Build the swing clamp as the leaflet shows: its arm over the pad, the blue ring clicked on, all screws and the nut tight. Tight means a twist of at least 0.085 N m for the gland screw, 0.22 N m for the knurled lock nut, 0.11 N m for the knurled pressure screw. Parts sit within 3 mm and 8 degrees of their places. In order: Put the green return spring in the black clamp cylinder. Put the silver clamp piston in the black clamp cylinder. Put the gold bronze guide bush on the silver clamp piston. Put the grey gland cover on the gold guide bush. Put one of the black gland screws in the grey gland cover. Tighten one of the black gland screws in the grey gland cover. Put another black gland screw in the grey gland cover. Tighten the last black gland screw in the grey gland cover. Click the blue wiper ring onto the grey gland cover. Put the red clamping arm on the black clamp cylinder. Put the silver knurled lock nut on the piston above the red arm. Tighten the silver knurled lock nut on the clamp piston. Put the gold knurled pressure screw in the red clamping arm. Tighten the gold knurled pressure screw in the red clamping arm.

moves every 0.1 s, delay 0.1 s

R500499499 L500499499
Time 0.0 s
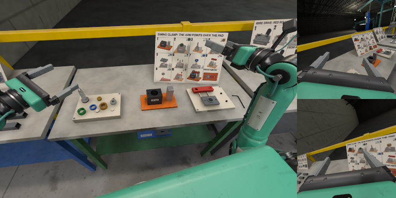C549 R561553363453508588587523544110e601638292 L426568336551507585581528449110e365627228 E485548

B498495496
B492483486
B485469474
B479459466
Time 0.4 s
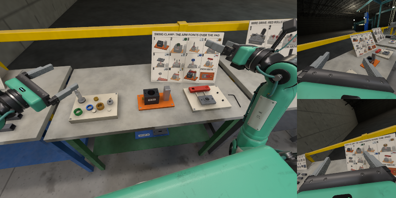C549 R562553362453508588587522544110e601638293 L426569336552506585581527449110e365627227 E485548

B478457465
B481463469
B487474478
hold
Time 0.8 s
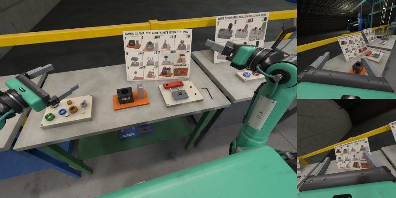C549 R561554363453507588587523544110e597638294 L425568336551507586581528449110e362627227 E485548

hold
hold
hold
hold
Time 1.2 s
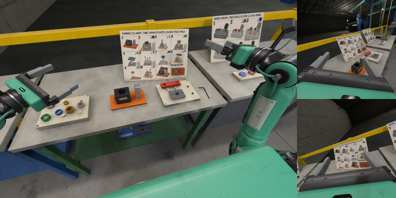C549 R561553363453508588587523544110e602638292 L426568336551507585581528449110e366627228 E485548

hold
hold
hold
E504499
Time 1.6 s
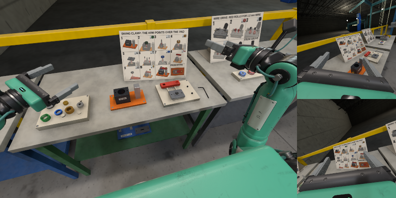C549 R561553363453508588587523544110e601638292 L426568336551507585581528449110e365627228 E485548

E521496
E545493
E560490
E554491
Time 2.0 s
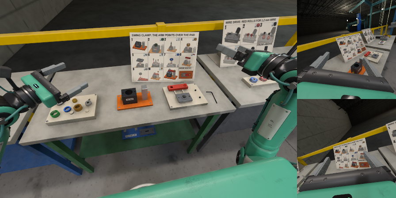C547 R579554352466508594592523532110e609638277 L441569345563507578573528438110e366627246 E493547

hold
hold
hold
hold
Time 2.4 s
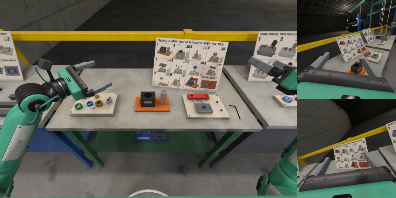C546 R593554342477508597595523521110e614639264 L455569350571507570566528430110e369628261 E500546

hold
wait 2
R498506500499496499468 L496504499499499501460
R495513502497491498500 L490509500497497501460
R493521505495487496500 L480519501493494502460
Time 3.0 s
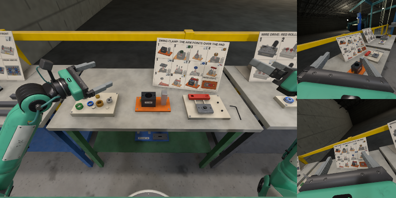C546 R593556342474509596595522524087e614639263 L454570350571508570566528430097e369628261 E500546

R492525506494484495500 L471528503490492503470
R491528506494483494500 L464535504488490504500
R491528506494483494500 L461537504487489504500
R492528506494483494500 L461538504487489503500
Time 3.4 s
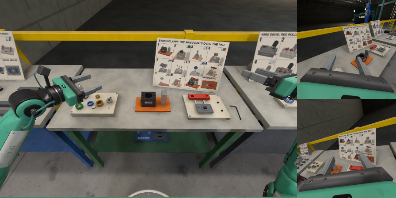C546 R589567345454520586588518543078e616639258 L442583352561522576573521435057e365627252 E500546

R492528505494483494500e506497498 L461538504487489503500
R492528505495483493500e505496500 L460539504486488503500
R492528505496483492500e507494502 L460538503486488502500
R493527505496483492500e508493503 L461538503487488501500
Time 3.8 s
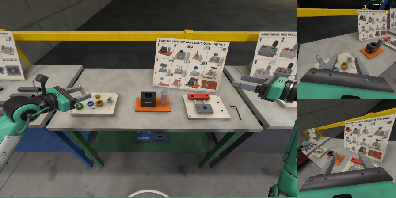C546 R585581348435533568575514565078e619638256 L423601355546541579584510446057e360624239 E500546

R494528505496483492500e508493505 L461538502486489501500
R494527505497483492500 L464535502487490501500
R494528504497483492500 L467531502488490501500
R494528504498483492500 L476522501492492500500
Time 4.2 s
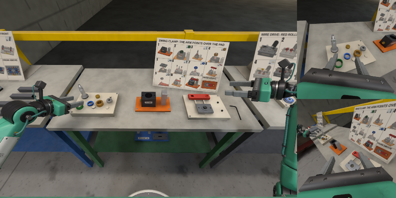C546 R583593350424544549558510581078e622634258 L408616356533556576591502458057e359623234 E500546

R494528505498483492500 L485514500495495500500
R495527505499483492500 L494506499497498500500
R495527505500483491500e501493515 L498501499
R495527504500483491500e504490514
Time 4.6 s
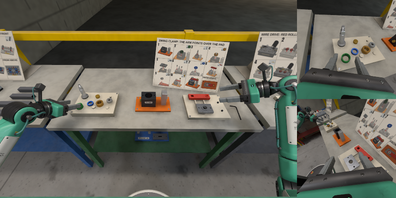C546 R580604353420552530539506592078e624632262 L404620356530560574593500462057e359623234 E500546

R494527505500483491500e512483512
R496528505501483491500e512483512
R497526505502484492500e509485513
R497522504502486493500e509485511
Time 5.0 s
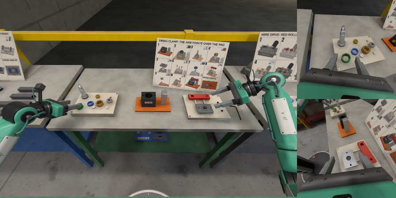C546 R578616355422562511515502599078e627626267 L404620356530560574593500462057e359623234 E500546

R497517503501490495500e506488510
R499509501501495497500
hold
hold
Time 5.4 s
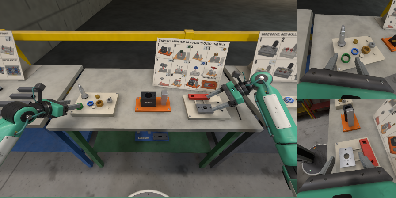C546 R577622356426567502503500600078e630622270 L404620356530560574593500462057e359623234 E500546

R500499499500500500500
hold
hold
hold
R500498498
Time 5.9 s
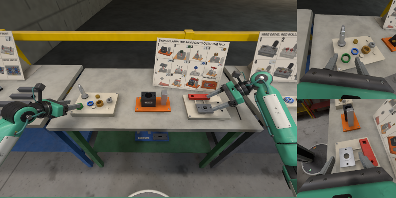C546 R577622356426567502503500600078e630622270 L404620356530560574593500462057e359623234 E500546

hold
hold
hold
L502502502
L504506506
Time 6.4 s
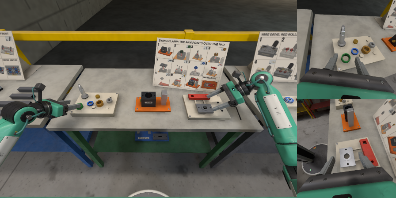C546 R577622356426567502503500600078e630622270 L404620356530560574593500462057e359623234 E500546

L505510509
L505512510501500500500
L504511507
L502509504
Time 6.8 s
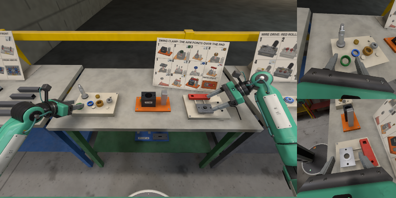C546 R577622356426567502503500600078e630622270 L406625361530559575593500462057e361626237 E500546

L501504501
hold
hold
L500499499500500500460
L500499499500500500460
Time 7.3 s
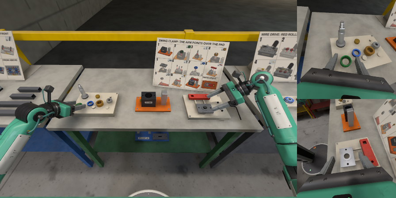C546 R577622356426567502503500600078e630622270 L406627361530559575593500462057e362626237 E500546

L500499499500500500460
L500499499500500500490
L500499499500500500490
L500499499500500500490
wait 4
L500492500
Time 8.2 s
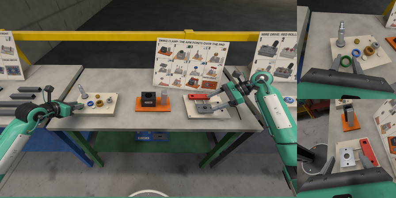C546 R577622356426567502503500600078e630622270 L406627361530560574593500462036e362626237 E500546

L503485500
L514483501500501500500
L528485502500502500500
L542484504500504500500
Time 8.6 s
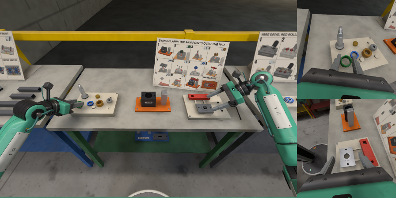C546 R577622356426567502503500600078e630622270 L410622362531560574592500462036e362626242 E500546

L552484505501507500500
L557484506501508500500
L557485506500509499500
L558487505500509499500
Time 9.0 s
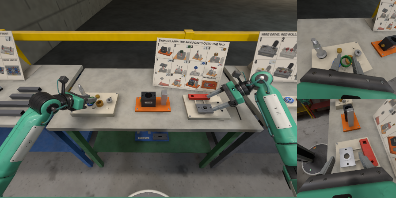C546 R577622356426567502503500600078e630621270 L432616364537559571588500453036e370629258 E500546

L557490505500509500500
L558491505500509500500
L558492505500508499500e537508537
L558493505500508499500e539508535
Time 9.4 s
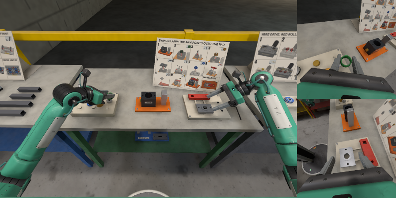C546 R577622356426567502503500600078e630621270 L453612367545560566583500444036e378631271 E500546

L558494505500508500500
L558494505501508500500
L556496505501508499500
L555498505500508499500
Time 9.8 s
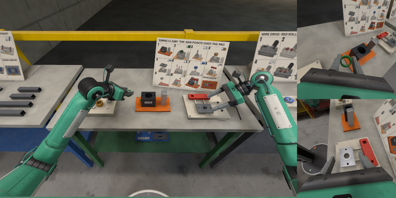C546 R577622356426567502503500600078e630621270 L477610369552560561576500435036e394634285 E500546

L551500504500508499500
L538502503500507500500
L523502501
L509501500500502499500
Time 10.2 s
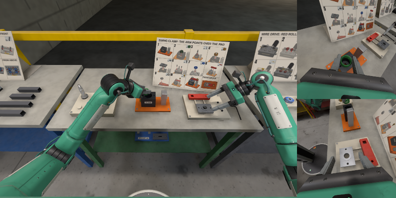C546 R577622356426567502503500600078e629621270 L499611371559560554567500426036e408633295 E500546

hold
hold
hold
hold
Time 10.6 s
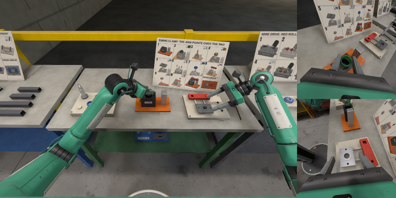C546 R577622356426567502503500600078e630621270 L501611372561559553567499425036e409633294 E500546

hold
R499499499 L498499499
hold
L498499498
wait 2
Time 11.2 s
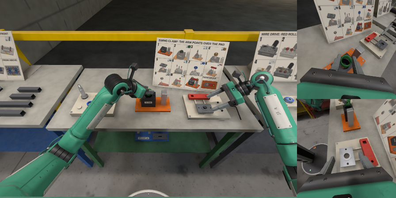C546 R577622356426567502503500600078e630622270 L501611371561559553567499425036e409633294 E500546

hold
L499504500500500502500
L498508500500500503500
L498510499
L498508499
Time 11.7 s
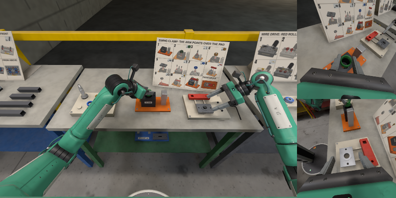C546 R577622356426567502503500600078e630622270 L500613372559560553567501425036e408633294 E500546

L499507499e503505495
L499506499
hold
L499500499
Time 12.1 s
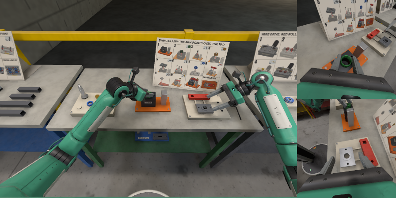C546 R577622356426567502503500600078e630622270 L500617372559561553567501425036e408635292 E500546

L499499499
hold
L499499499501500500514
L499499499500500500512
L499499499500500500500
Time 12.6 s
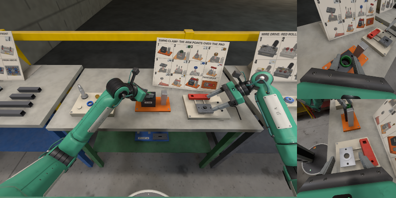C546 R577622356426567502503500600078e630622270 L500617372559561553567501425050e408635292 E500546

hold
hold
hold
hold
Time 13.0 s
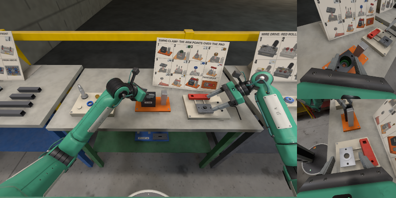C546 R577622356426567502503500600078e630622270 L500617372559561553567501425048e408635292 E500546

hold
L496494496500500500494
L490489494
L477488492
L465491492
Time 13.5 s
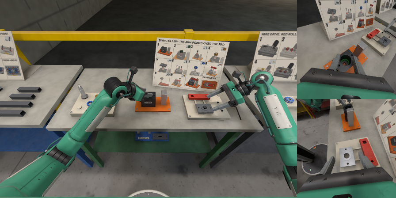C546 R577622356426567502503500600078e629622270 L498614370559561554567501425042e407634292 E500546

L453495492500499499500
L448498493
L446500494501499499500
L446500495e463494472
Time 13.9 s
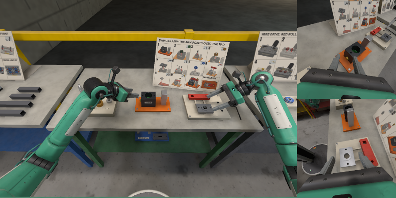C546 R577622356426567502503500600078e630622270 L475613367559560555568501426042e389632282 E500546

L446500495500499499500e465493471
L446500495e466491471
L445500494501499500500
L445500494501498500500
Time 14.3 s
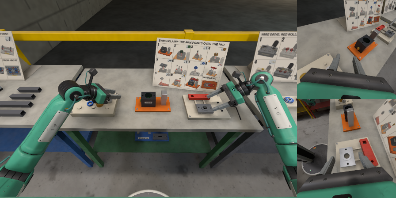C546 R577622356426567502503500600078e630622270 L453613365559559556569501427042e374628269 E500546

L445500495
L446500495500499499500
L446500495501499499500e478487471
L446500496e481488473
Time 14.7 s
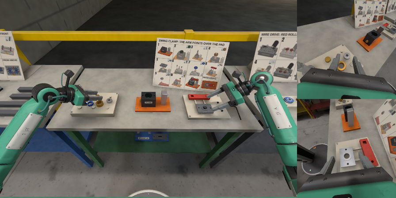C546 R577622356426567502503500600078e630622270 L430613363558558557570501428042e362622256 E500546

L446501500500499500500e485488479
L447500506500498499500
L453501515
L461501522501499500500
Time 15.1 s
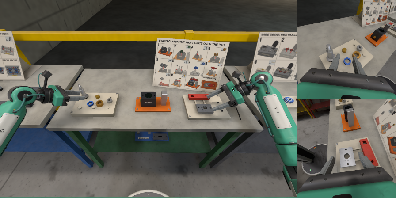C546 R577622356426567502503500600078e630622270 L410613365558557558571500430042e357618250 E500546

L474500521501499500500
L486499514
L494499507
hold
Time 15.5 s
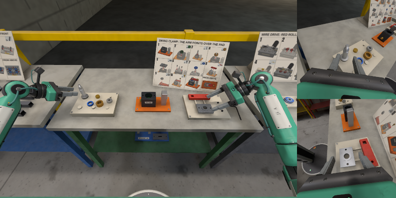C546 R577622356426567502503500600078e630622270 L400614373558556559572500430042e357616254 E500546

hold
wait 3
L501499499
L502499499
hold
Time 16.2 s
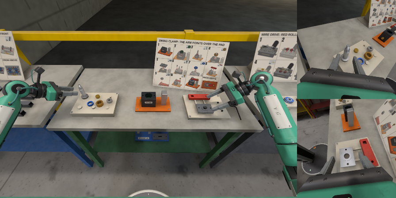C546 R577622356426567502503500600078e630622270 L400614373557556559572500430042e357617254 E500546

hold
hold
L503501503
L506504507
L510507511
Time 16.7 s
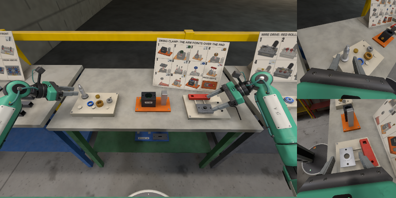C546 R577622356426567502503500600078e630622270 L401614374557556559572500430042e357617255 E500546

L513509513
L513508513
L512508511
L509505508
